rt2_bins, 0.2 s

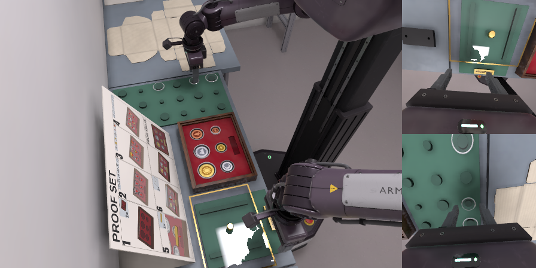R 287 -323 50, 0 0 -100, -15 -99 0, 49. L 314 308 99, 0 -1 -100, -15 -99 0, 81. Base. Camera 562 462 822, -21 -55 -81, -93 37 -1

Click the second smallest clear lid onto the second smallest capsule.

0 128 128 122 128 128 128 141 128 128 128 128 128 128 67 128 128 128
